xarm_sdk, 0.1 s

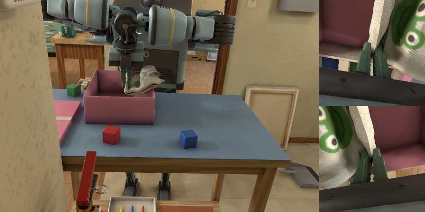R 351 -54 103, 8 1 -100, 16 -99 1, 7. L 465 -36 102, -9 -1 -100, -16 99 0, 6. Base. Camera 1311 147 434, -90 -7 -43, -10 99 5
right.set_servo_cartesian([351.2, -54.4, 102.8, 179.6, -4.4, 9.5])
right.set_gripper_position(52)
left.set_servo_cartesian([464.8, -35.7, 101.9, 179.7, -5.0, -170.9])
left.set_gripper_position(48)
base.move(0.0, 0.0, 0.0)

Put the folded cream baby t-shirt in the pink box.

right.set_servo_cartesian([352.4, -61.4, 95.8, 179.6, -4.5, 9.5])
right.set_gripper_position(41)
left.set_servo_cartesian([466.0, -42.7, 94.9, 179.9, -4.9, -170.9])
left.set_gripper_position(32)
base.move(-0.1, 0.2, 0.0)
